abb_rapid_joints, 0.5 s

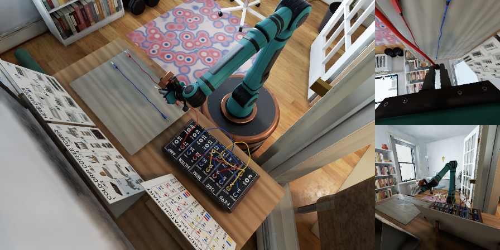R joints 15 -9 124 -61 64 101, 517 -304 155, 1 -81 -58, 100 4 -3, 12. Base. Camera 1005 149 1113, -39 -23 -89, -60 79 6
MoveAbsJ [15.1,-9.0,123.8,-61.1,63.5,100.7], vmax, fine, tool0;
g_MoveTo 12.3;
Set_base [0.0,0.0,0.0];

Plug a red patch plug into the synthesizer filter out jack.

MoveAbsJ [7.1,-16.2,121.0,-51.5,60.0,43.4], vmax, fine, tool0;
g_MoveTo 0.3;
Set_base [0.1,0.1,0.0];
